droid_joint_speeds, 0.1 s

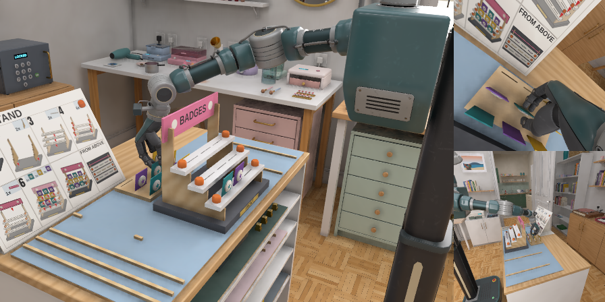R joints 78 9 -106 50 82 -60 47, 641 1 71, -42 0 -91, 91 0 -42, 16, tips 15 31 125, 24 62 125, 6 62 126, -10 40 66, -21 39 59. Torso joints 807. Base. Camera -57 938 624, 41 -82 -40, -89 -46 4

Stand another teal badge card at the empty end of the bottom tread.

[0.00, 0.00, 0.00, 0.00, 0.00, 0.00, 0.00, 0.95, 0.000, 0.013, 0.000, 0.000, -0.012, 0.000, 0.000, -0.010, 0.000, 0.000, 0.000, 0.000, 0.000, 0.000, 0.000, 0.000, 0.000, 0.000, 0.00]
